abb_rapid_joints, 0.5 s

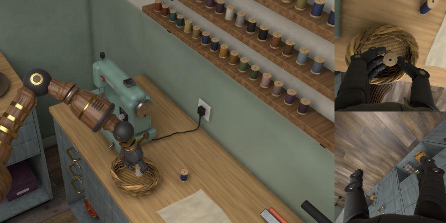R joints 53 0 62 0 -114 -90, 698 -237 844, 0 0 -100, 0 100 0, 126, tips 0 -75 145, 23 74 147, 0 74 147, -23 74 147. L joints -19 125 102 -76 56 -17, 526 543 980, 19 20 -96, 80 -60 4, 27, tips 0 23 145, 23 -18 146, 0 -21 147, -23 -18 146. Torso joints 645. Camera 765 -542 2202, -10 76 -64, 98 17 5
T_ROB_R: MoveAbsJ [52.7,0.0,61.6,0.0,-114.3,-90.0], vmax, fine, tool0;
T_ROB_R: g_MoveTo 126.1;
T_ROB_R: Set_thumb [0.0,-75.3,145.1];
T_ROB_R: Set_index [23.0,73.6,146.7];
T_ROB_R: Set_middle [0.0,73.6,146.7];
T_ROB_R: Set_ring [-23.0,73.6,146.7];
T_ROB_L: MoveAbsJ [-19.5,125.0,102.3,-76.1,56.0,-16.9], vmax, fine, tool0;
T_ROB_L: g_MoveTo 26.7;
T_ROB_L: Set_thumb [0.0,23.0,145.2];
T_ROB_L: Set_index [23.0,-18.0,146.1];
T_ROB_L: Set_middle [0.0,-21.4,147.0];
T_ROB_L: Set_ring [-23.0,-17.9,146.1];
Set_torso [645.2];

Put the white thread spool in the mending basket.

T_ROB_R: MoveAbsJ [52.7,0.0,61.6,0.0,-114.2,-90.0], vmax, fine, tool0;
T_ROB_L: MoveAbsJ [-25.4,123.7,103.1,-81.0,50.7,-12.8], vmax, fine, tool0;
T_ROB_L: g_MoveTo 11.6;
T_ROB_L: Set_thumb [0.0,20.9,144.8];
T_ROB_L: Set_index [23.0,-17.5,146.7];
T_ROB_L: Set_middle [0.0,-17.4,145.8];
T_ROB_L: Set_ring [-23.0,-17.4,146.7];
